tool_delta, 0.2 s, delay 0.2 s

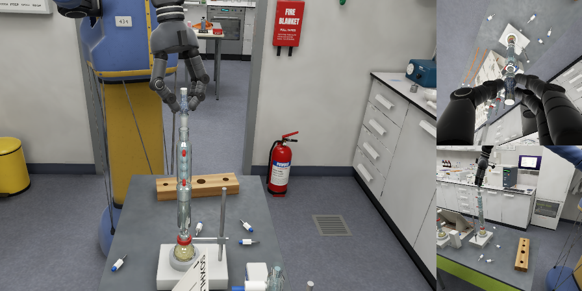R -68 300 774, 16 95 -27, 83 1 55, 16, tips 0 -21 176, 15 20 178, -15 15 178. Camera 838, 2 47 88, 100 -4 0

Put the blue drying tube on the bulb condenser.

R501499501500501500485t500527488i500476490m500481492
